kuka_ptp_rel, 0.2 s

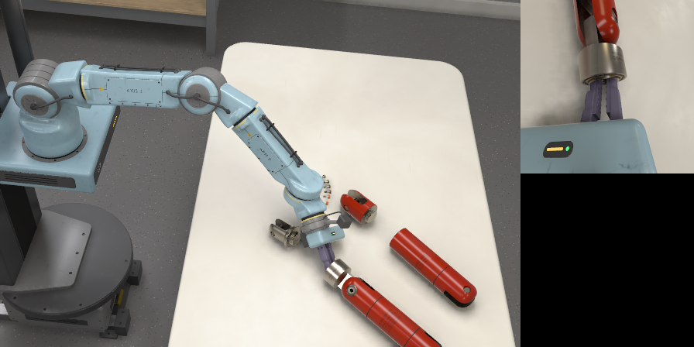R joints 2 75 -27 57 -68 32 -113, 793 -307 35, 41 -77 -49, -59 -63 50, 8. Torso joints 444. Base. Camera 627 -1206 1317, -1 67 -74, 99 8 6

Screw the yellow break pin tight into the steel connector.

PTP_REL {A1 -0.02, A2 -0.02, A3 -0.05, A4 0.04, A5 0.05, A6 -0.04, A7 0.01}
GRIP(9.8)
